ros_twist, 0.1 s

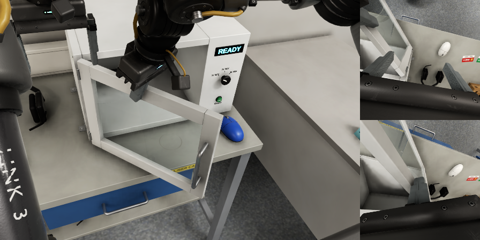R 544 84 1062, 27 17 -95, -53 85 0, 0. L 592 215 1133, 0 0 -100, 0 100 0, 110. Camera 73 207 1450, 66 -32 -68, -37 -93 8

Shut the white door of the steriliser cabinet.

right_twist: {linear: {x: 0.150, y: -0.075, z: 0.002}, angular: {x: -0.01, y: -0.11, z: -0.42}}
right_gripper: {position: 0.004}
left_twist: {linear: {x: 0.000, y: 0.000, z: 0.000}, angular: {x: 0.00, y: 0.00, z: 0.00}}
left_gripper: {position: 0.110}
